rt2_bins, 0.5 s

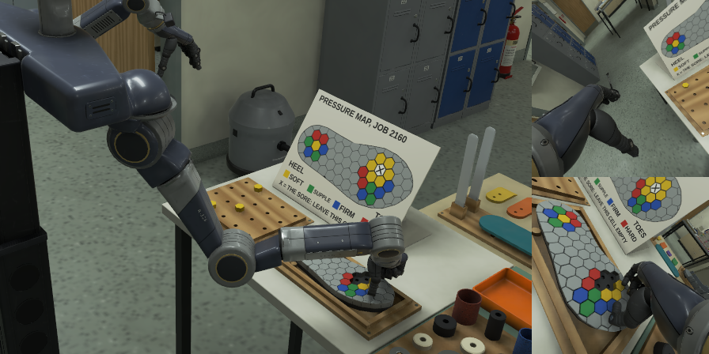R 513 -463 887, 0 0 -100, 86 52 0, 21, tips 18 22 107, 16 73 109, 7 43 74, -10 40 65, -21 39 59. L 474 250 1170, 0 0 -100, -100 0 0, 96, tips 15 12 123, 21 -106 124, 4 -106 125, -13 -107 122, -28 -104 102. Base. Camera -508 -1211 1846, 58 65 -49, 76 -64 6

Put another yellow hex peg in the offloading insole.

0 124 185 140 128 128 134 199 127 128 128 128 128 127 128 128 128 128 128 128 128 128 128 127 128 128 128 128 128 0 128 128 128 128 128 128 128 128 128 128 128 128 128 128 128 128 128 128
